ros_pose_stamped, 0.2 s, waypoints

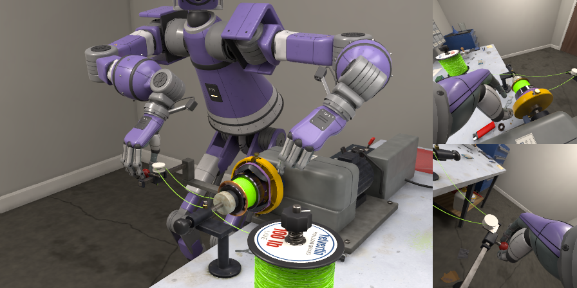R 513 174 74, 0 0 -100, 100 0 0, 19, tips 15 30 125, 21 64 126, 4 64 126, -12 63 122. L 464 548 164, 0 -42 -91, -100 0 0, 17, tips 15 -25 124, 15 -69 125, 6 -44 74, -10 -40 66. Camera 1258 1021 522, -73 -61 -32, -64 77 -1
right_pose: {position: {x: 0.5126, y: 0.1745, z: 0.0745}, orientation: {x: 0.707, y: 0.707, z: 0.000, w: 0.000}}
right_gripper: {position: 0.0191}
right_thumb: {thumb_x: 0.0152, thumb_y: 0.0298, thumb_z: 0.1248}
right_index: {index_x: 0.0211, index_y: 0.0640, index_z: 0.1256}
right_middle: {middle_x: 0.0040, middle_y: 0.0639, middle_z: 0.1260}
right_ring: {ring_x: -0.0124, ring_y: 0.0628, ring_z: 0.1218}
left_pose: {position: {x: 0.4641, y: 0.5481, z: 0.1643}, orientation: {x: 0.691, y: -0.690, z: 0.152, w: 0.151}}
left_gripper: {position: 0.0169}
left_thumb: {thumb_x: 0.0151, thumb_y: -0.0246, thumb_z: 0.1241}
left_index: {index_x: 0.0154, index_y: -0.0688, index_z: 0.1252}
left_middle: {middle_x: 0.0061, middle_y: -0.0441, middle_z: 0.0743}
left_ring: {ring_x: -0.0098, ring_y: -0.0401, ring_z: 0.0657}

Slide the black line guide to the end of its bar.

right_pose: {position: {x: 0.5140, y: 0.1743, z: 0.0745}, orientation: {x: 0.707, y: 0.707, z: 0.000, w: 0.000}}
right_gripper: {position: 0.0028}
right_thumb: {thumb_x: 0.0162, thumb_y: 0.0438, thumb_z: 0.1208}
right_index: {index_x: 0.0211, index_y: 0.0570, index_z: 0.1236}
right_middle: {middle_x: 0.0040, middle_y: 0.0608, middle_z: 0.1240}
right_ring: {ring_x: -0.0124, ring_y: 0.0600, ring_z: 0.1219}
left_pose: {position: {x: 0.4640, y: 0.5416, z: 0.1504}, orientation: {x: 0.690, y: -0.690, z: 0.154, w: 0.151}}
left_thumb: {thumb_x: 0.0152, thumb_y: -0.0243, thumb_z: 0.1242}
left_index: {index_x: 0.0152, index_y: -0.0691, index_z: 0.1252}
left_middle: {middle_x: 0.0060, middle_y: -0.0440, middle_z: 0.0743}
left_ring: {ring_x: -0.0098, ring_y: -0.0396, ring_z: 0.0659}
